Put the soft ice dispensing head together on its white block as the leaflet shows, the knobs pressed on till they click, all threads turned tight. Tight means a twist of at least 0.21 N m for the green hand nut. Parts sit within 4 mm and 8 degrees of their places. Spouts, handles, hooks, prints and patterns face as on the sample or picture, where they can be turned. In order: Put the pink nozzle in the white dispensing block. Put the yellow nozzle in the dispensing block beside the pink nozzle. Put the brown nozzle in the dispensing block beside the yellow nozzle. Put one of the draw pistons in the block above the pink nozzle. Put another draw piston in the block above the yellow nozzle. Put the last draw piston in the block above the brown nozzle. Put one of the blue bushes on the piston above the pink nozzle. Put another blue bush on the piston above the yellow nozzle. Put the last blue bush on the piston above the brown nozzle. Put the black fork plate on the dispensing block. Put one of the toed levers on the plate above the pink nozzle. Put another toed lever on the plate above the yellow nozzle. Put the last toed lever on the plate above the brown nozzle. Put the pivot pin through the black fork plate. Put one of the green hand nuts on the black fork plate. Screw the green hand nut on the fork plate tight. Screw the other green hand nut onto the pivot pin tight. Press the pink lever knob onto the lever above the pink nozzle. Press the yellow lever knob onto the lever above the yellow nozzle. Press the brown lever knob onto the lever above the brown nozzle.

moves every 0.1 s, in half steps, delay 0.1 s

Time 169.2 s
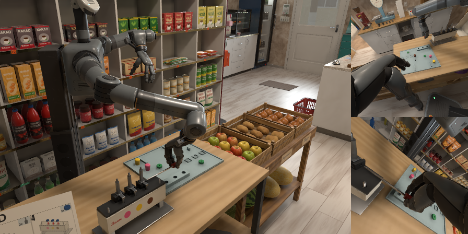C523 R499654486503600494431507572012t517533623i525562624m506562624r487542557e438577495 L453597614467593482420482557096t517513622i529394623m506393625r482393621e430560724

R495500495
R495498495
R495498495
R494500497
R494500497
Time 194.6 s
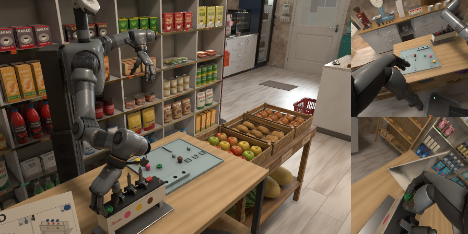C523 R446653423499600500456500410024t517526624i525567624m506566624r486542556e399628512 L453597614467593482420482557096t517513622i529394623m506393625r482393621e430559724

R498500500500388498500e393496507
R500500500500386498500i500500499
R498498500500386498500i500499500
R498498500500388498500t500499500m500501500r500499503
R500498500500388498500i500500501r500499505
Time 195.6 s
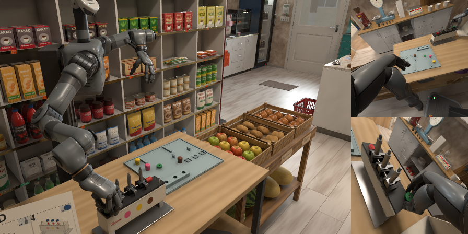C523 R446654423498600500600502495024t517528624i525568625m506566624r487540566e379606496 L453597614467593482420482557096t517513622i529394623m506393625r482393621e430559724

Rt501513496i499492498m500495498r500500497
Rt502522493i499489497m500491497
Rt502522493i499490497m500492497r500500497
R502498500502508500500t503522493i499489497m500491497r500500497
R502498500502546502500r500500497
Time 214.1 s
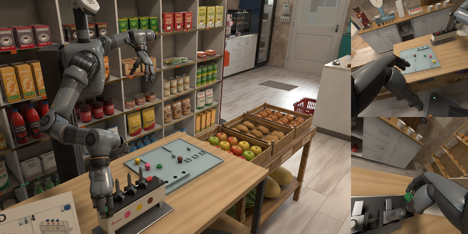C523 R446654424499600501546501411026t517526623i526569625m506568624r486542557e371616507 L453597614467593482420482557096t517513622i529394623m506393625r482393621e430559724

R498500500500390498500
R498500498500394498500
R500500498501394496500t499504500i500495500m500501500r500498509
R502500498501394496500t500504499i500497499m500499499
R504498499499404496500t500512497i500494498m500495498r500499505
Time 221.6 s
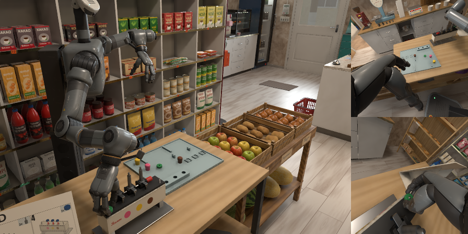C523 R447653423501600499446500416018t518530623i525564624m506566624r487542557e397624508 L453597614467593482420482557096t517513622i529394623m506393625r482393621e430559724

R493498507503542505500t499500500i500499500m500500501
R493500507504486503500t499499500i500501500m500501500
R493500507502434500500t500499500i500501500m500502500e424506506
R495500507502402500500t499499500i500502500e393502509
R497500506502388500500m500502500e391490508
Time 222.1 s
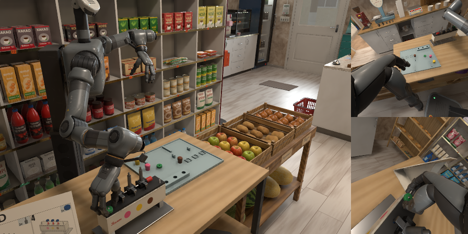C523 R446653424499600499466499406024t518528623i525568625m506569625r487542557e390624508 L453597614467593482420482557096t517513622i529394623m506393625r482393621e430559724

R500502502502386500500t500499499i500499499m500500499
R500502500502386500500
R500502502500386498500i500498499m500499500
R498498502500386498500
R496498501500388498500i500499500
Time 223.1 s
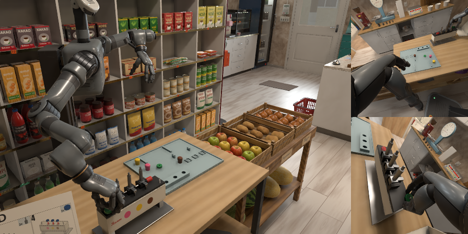C523 R446653424498600500600502510025t517526624i525565625m506569624r487540566e378602494 L453597614467593482420482557096t517513622i529394623m506393625r482393621e430559724

R500496500500486498500t501511497i500497498m500494498r500501498
Rt501520494i500494498m500491497r500500497
Rt501522493i499492498m500491497r500500497
R504498501500520500500t501521493i499491498m500490497r500500497
R504500501500564502500r500500497
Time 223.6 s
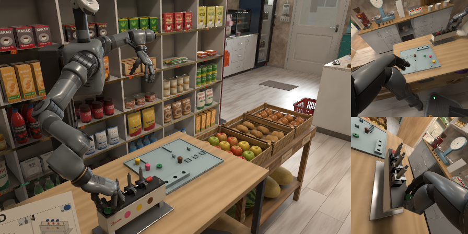C523 R446653424499600500599501510019t518529623i525563623m506565624r487540563e378602494 L453597614467593482420482557096t517513622i529394623m506393625r482393621e430559724

R502498500500598502500t501522493r500500497
R500498500500606500500r500500497e443534544
R500500500500604498500t502521493m500490496
R500500500500604498500t502520493r500501498
R498500500500606500500
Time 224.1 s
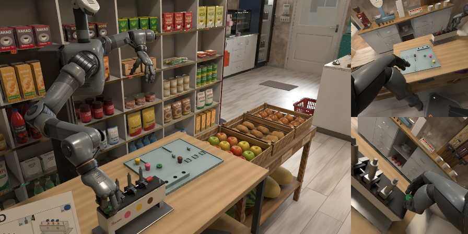C523 R447653424499600501567501426018t517530623i525563624m506566624r487541559e367611505 L453597614467593482420482557096t517513622i529394623m506393625r482393621e430559724

R496500499500608502500t502519494r500501498
R496500501500612502500
R494500501500614502500
R493500503502614502500
R493500503502614502500
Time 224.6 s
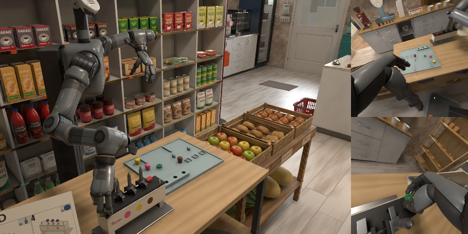C523 R447653424501600500472500404019t518530623i525564624m506567624r487542557e386622507 L453597614467593482420482557096t517513622i529394623m506393625r482393621e430559724

R493500505502604502500t501513496i499493498m500491497r500501500
R493498507503562505500t500504499i500498499m500498499
R495498507504510503500t499499500i500501500m500501500r500499500
R495500507502452500500t499499500i500501500m500502500r500499500e445502502
R495500507502410500500t499498500i500501500m500502500e401500506
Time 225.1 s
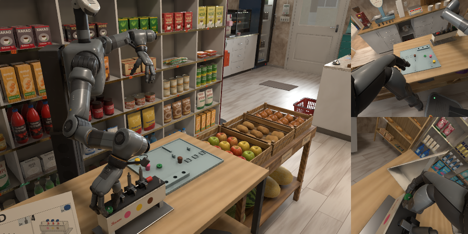C523 R447653423500600499443499418022t519529623i525566624m506568624r487541557e396623506 L454597614467593482420482557096t517513622i529394623m506393625r482393621e430559724

R495500505502392502500t499498500i500501500m500502500e391490508
R497502504502388500500m500501500
R500502502502386500500
R500502502502386500500m500499500
R498498502500386498500i500499499
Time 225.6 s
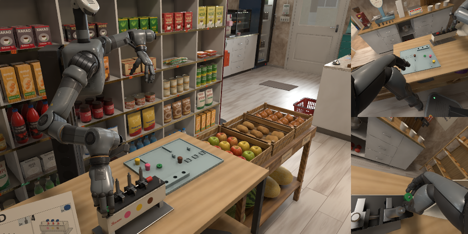C523 R447653424498600500540501408026t518527623i525568625m506570624r487541557e371617507 L453597614467593482420482557096t517513622i529394623m506393625r482393621e430559724

R498498502500388498500
R498500500500390498500
R498500498502394498500t499501500i500500501r500499510
R500498498502394498500t499503500i500498501
R504496501500396498500
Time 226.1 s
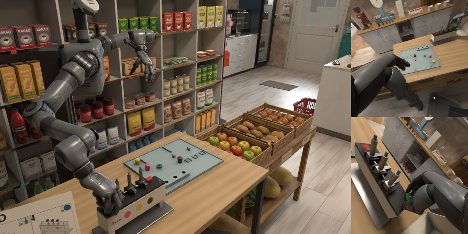C523 R446654424498600500600502494024t518528623i525567625m506569625r487540566e371603497 L453597614467593482420482557096t517513622i529394623m506393625r482393621e430559724

R504494501501428496500t500501500i500500499m500499500
R502494500501470496500t500508498i500498499m500495499r500500499
Rt500517495i500494498m500492497r500500497
R502498500t501524492i499491498m500490496
R504498499500502500500r500500497
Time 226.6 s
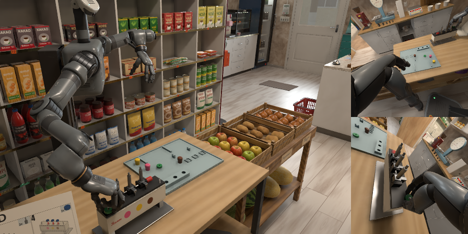C523 R446653424499600500599501516019t519529623i525563623m506566624r487540564e378600493 L453597614467593482420482557096t517513622i529394623m506393625r482393621e430559724

R504498499500536502500i499493498m500490496r500500497
R504498499502578502500t500521493r500500497
R502498500500600500500m500490497r500500497e440542548
R500498500498606500500r500500497e462556552
R500498498498610500500
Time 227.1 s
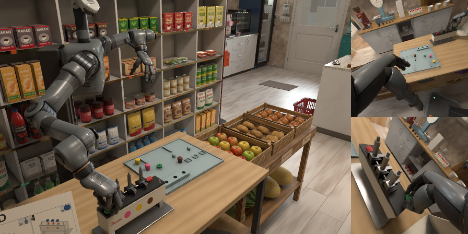C523 R446653425498600500587502451018t518530623i525562623m506567624r487541559e368608502 L453597614467593482420482557096t517513622i529394623m506393625r482393621e430559724

R498500498500612500500r500501498
R496500497500612500500
R494500499500612500500
R494500499500612502500m500487495r500501499
R492500499500614502500
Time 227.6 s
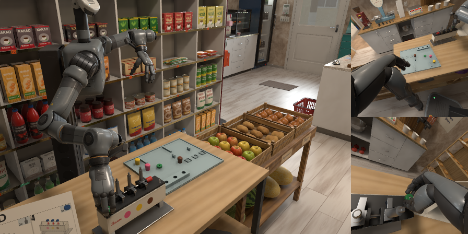C523 R447653424500600500504500400018t518531623i525564624m506568625r487542557e379621508 L453597614467593482419482557096t517513622i529394623m506393625r482393621e430559724

R492500501501614504500
R491498502501614504500t502518494m500488496
R491498504502584502500t500509498i500496499m500494498
R491498506502538502500t499500500i500499500m500501500
R490498508502482502500t499499500i500501500
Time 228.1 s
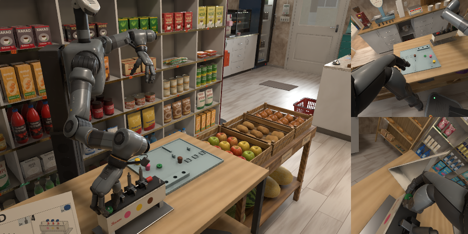C523 R447653423500600499431499427020t519530623i525565624m506568624r486542557e401623506 L454597614467593482420482557096t517513622i529394623m506393625r482393621e430559724

R493500507502430502500t499499500i500501500m500502500e420502504
R493500505502398500500t499498500i500501500m500502500e389496506
R495500503502388500500
R498500502502386500500t499499499i500499499
R500502502502386500500m500499500e411462498
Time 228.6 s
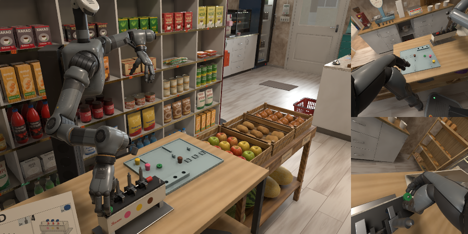C523 R446653424499600500510500400026t518528623i525569624m506571625r486542557e378621508 L453597614467593482420482557096t517513622i529394623m506393625r482393621e430559724

R500500502500386500500i500498499
R498498500500386498500
R496498499500388498500
R496498497500390498500i500499500
R500498498500390498500t499502501i500499501r500498510
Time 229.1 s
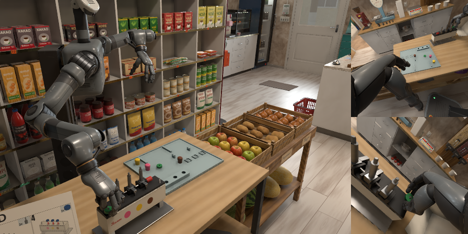C523 R446654424498600500590502457025t518527623i525567623m506570625r486542557e367606501 L453597614467593482420482557096t517513622i529394623m506393625r482393621e430559724

R502498498502390498500i500504501
R504494499501412496500t499499501
R504492499501454496500t500506499i500498500m500496499r500500501
Rt501516495i499491498m500492497r500500497
R500496500t501524492i499488497m500489496
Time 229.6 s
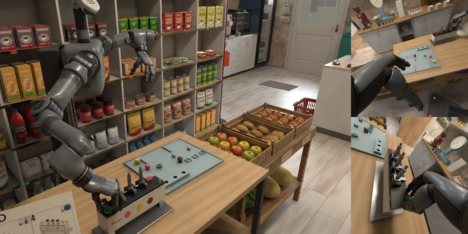C523 R446654424499600500599501516022t518528624i525566624m506566624r487540565e379600493 L453597614467593482420482557096t517513622i529394623m506393625r482393621e430559724

Rm500492497r500500497
R504496499500512500500t503531487i499489496m500486494r500500497
R504496499500534500500t504538481i499485495m500482492
R504496501498550500500t504539480i499485494r500500497
R504496499498556500500t504540479i499483494m500479491
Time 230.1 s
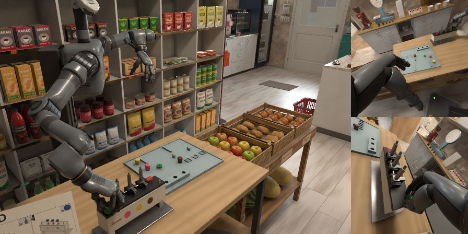C523 R446654425498600500600502495016t518531623i525562623m506566623r487540560e373602496 L453597614467593482420482557096t517513622i529394623m506393625r482393621e430559724

R502496498500556498500r500501497
R502496498500556498500m500478490
R502496498500556500500
R500496498498556500500r500501499
R498496498498556500500
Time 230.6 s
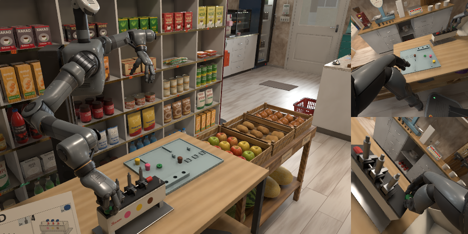C523 R447653425499600500581500441016t517531623i525561623m506566624r487542557e365606502 L453597614467593482420482557096t517513622i529394623m506393625r482393621e430559724

R498496498500556500500
R496496497500558500500
R496496497500558502500
R494496499500556502500
R494496499500556500500
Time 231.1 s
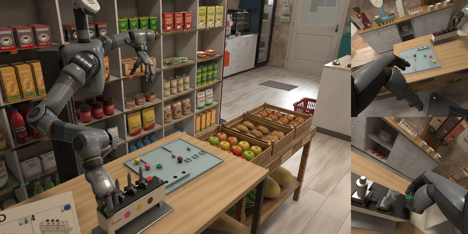C523 R447653424499600500546500411016t517531623i525562623m506567624r487542557e368613506 L454597614467593482419482557096t517513622i529394623m506393625r482393621e430559724

R494496499500556500500
R492496501502556502500
R492498501502558502500
R490498500502558502500t507539480m500476488r500501499
R489496502502558502500
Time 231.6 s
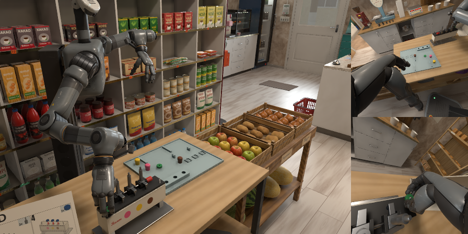C523 R448653424500600499496499400016t515531623i525561623m506567624r486542557e378619506 L454597614467593482420482557096t517513622i529394623m506393625r482393621e430559724

R489498502502558502500
R489498504502550502500
R487496506502536502500
R487496506502524502500t510539480
R487496506502520502500
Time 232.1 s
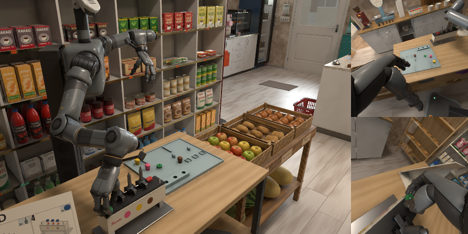C523 R448653423500600499460499409016t514531622i525561623m506568624r486543556e389621505 L454597614467593482420482557096t517513622i529394623m506393625r482393621e430559724

R489496506502520500500
R491496504502522500500
R495496505502522500500
R498498502500496500500
hold
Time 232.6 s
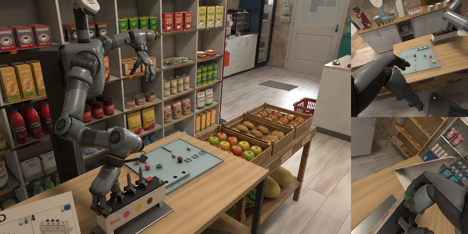C523 R447653423500600498450499414010t520535622i524557622m506567624r486543556e392622505 L454597614467593482420482557096t517513622i529394623m506393625r482393621e430559724

Rt504534482i499489495m500474487
R495500507502500500500t499528484i499487495m500477490
Rm500477490
Rt499528483i499485494m500476489
Rt499526484i499482492m500477489
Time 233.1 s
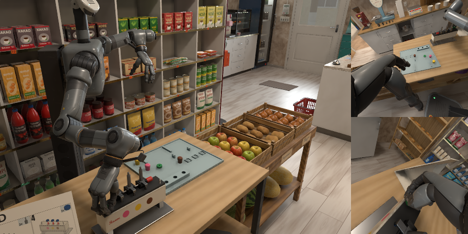C523 R446653422501600498451498413000t524549618i525559623m506561624r486543556e391622505 L453597613467593482420482557096t517513622i529394623m506393625r482393621e430559724

R502500513i498480492
R501496506500500500500t499525484 L501500508 B500500500
Ri498479491m500480489
Ri498477490m500481490
Rt503521486i498476490
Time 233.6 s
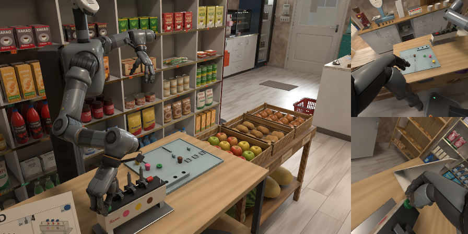C523 R445652422501600497451498413000t519554616i525560624m506553621r486543556e391622505 L453596614467593482420482557096t517513622i529394623m506393625r482393621e430559724

Rt503519489i498478491m500486493
R509502508t503520487i498477490m500486492
Rt503518489i498479491m500487493r500500501
Rt500502497i499489496m500497497r500499504
R507502507t498480504i500504500m500510501r500497507
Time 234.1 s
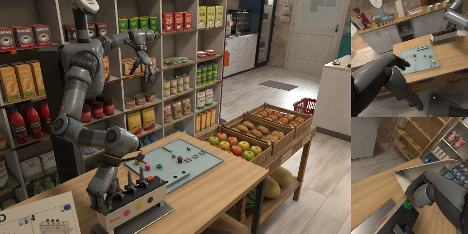C523 R446652422500600497451498413000t519552617i525560625m506554622r487542559e391622505 L453597614467593482420482557096t517513622i529394623m506393625r482393621e430559724

R505502505t497469506i501511501m500516503r500499506
Rm500516503r500500506
Rt498474505m500509502r500500504
R498512502t499480503m500502500r500499503
hold
